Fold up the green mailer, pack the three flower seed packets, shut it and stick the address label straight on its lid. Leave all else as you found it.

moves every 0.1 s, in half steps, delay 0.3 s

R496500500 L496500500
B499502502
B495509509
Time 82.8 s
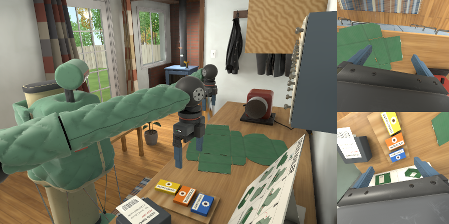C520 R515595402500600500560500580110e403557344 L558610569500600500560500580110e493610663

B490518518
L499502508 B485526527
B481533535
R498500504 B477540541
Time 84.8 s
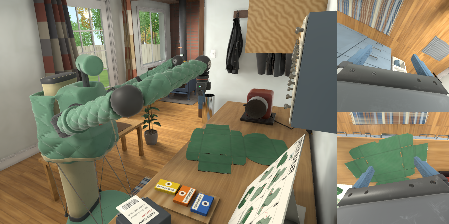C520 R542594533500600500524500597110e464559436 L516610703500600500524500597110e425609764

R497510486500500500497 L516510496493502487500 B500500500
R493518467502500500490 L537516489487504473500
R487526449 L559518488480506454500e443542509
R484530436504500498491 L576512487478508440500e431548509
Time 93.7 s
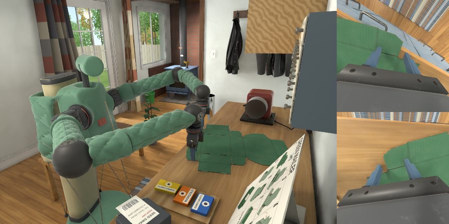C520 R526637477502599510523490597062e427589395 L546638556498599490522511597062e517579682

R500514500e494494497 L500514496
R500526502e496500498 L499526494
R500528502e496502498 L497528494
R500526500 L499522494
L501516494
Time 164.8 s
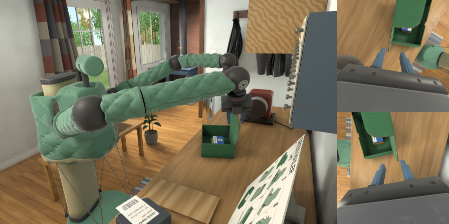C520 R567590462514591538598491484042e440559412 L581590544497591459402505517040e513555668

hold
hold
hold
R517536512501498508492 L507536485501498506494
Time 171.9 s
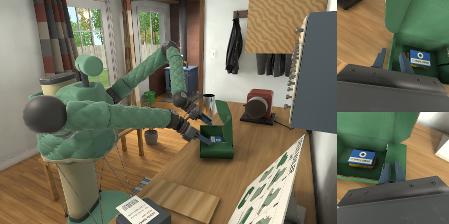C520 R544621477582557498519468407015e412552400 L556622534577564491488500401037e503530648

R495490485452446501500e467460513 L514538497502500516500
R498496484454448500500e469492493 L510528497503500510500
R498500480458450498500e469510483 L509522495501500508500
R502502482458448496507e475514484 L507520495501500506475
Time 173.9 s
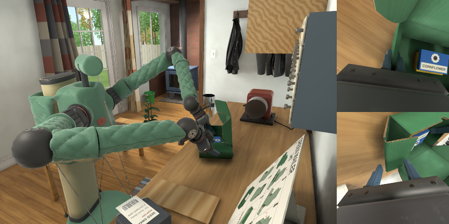C520 R549624469561566545480458589058e407575389 L561636533559580492488499401009e510539647

R538526522465528507500e555412559
R526520506465526505500e538438544
R516512502482516500500
R506508497496504500500
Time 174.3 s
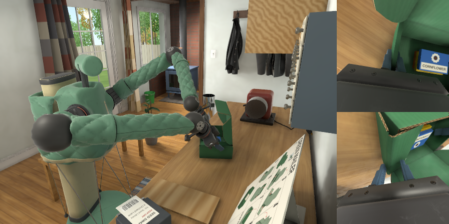C520 R557625478560572535485466593040e419565397 L561637533559580492488500401009e510539646

hold
hold
R504508498498502500490
R509524495486510503500e512502505
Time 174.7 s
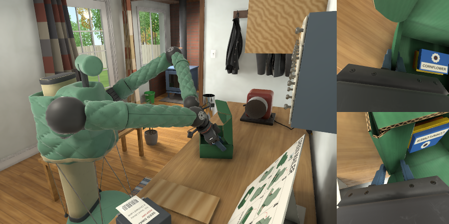C520 R560627479562576516497481598040e426558403 L561637533559581493489500401009e510539646

R513542489474518504487e531502517 L506530499
R515552491474518504500e537510518 L506528499
R513546491480514502486e527520509 L506526499
R505520484490508501500e504514496 L506524497
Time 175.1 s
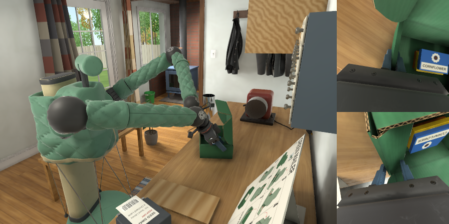C520 R561628478562577511500485599032e427558404 L561637533559581493489500401009e510539646

R501498486498504502492 L507522495
R501480486500502500493
R503476492500500500495
R503482494502498500495
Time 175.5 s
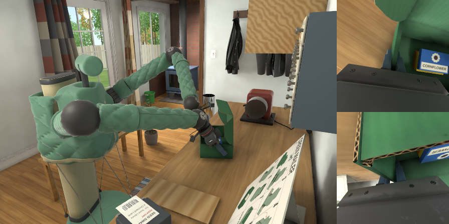C520 R562636477561579493510500599015e434561407 L561637533559581493489500401009e510539646

R501490494504498500495
R501496494
hold
hold
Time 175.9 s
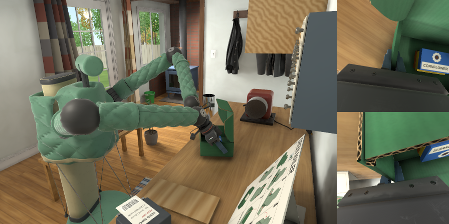C520 R562632476561579492511502599011e433560407 L561637532559580490488497401009e510540648

R501496494506498499500
hold
L504522502
L504522502
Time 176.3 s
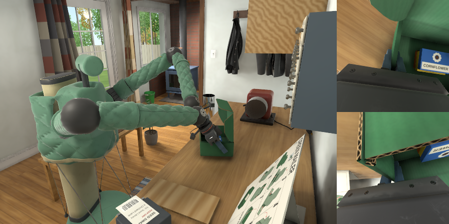C520 R562632476561579491511503599010e433560407 L561637532559580490488497401009e510539648

hold
R503498494506498499507
R502504496
R500514496
R500532496
R500548496
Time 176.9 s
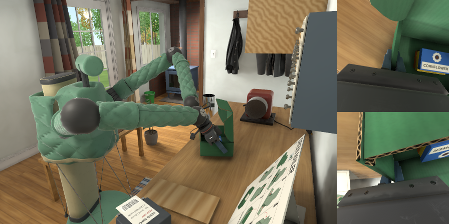C520 R562632475561579490512503599009e433559407 L561637532559580491488497401009e510539647

R500548498
R500546498
R502544496500500500500
R504542496500500498490
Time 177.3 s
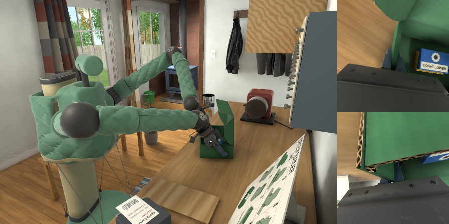C520 R562637475562578493511500599010e433563406 L561637532559581493488500401009e510539646

hold
R506540497
hold
hold
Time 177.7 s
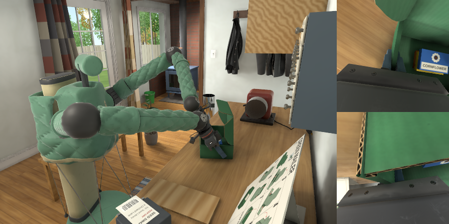C520 R561638475558581493511501599010e435563406 L561637532559580493488500401009e510539645

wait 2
R506528497e489502493
R506518497e487498493
R506516497e487502491
Re487502491
hold
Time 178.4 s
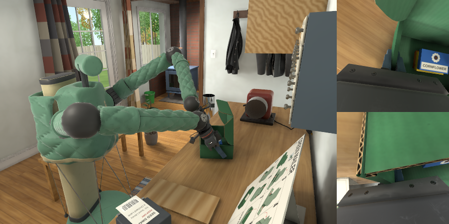C520 R561638475558581493511501599009e435563407 L561637532559580493488500401009e510539645

hold
R504508498501498492519 L502510502500502496519
R500500498 L498500502
R492488499499500492500 L492488501
